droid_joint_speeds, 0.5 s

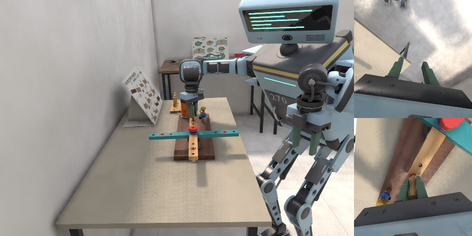R joints 115 57 -77 118 -90 98 -39, 456 -262 130, 0 0 -100, 98 18 0, 17. L joints 126 69 -75 122 102 -106 54, 414 332 211, 0 1 -100, 0 100 1, 48. Torso joints 344. Base. Camera 1037 789 617, -39 -84 -38, -89 45 -7

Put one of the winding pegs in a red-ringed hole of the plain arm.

[-0.02, 0.01, -0.07, 0.00, -0.05, -0.07, -0.01, 1.00, -0.01, 0.00, -0.01, 0.00, -0.01, 0.01, 0.00, 0.56, 0.004, 0.000, 0.000, 0.000]
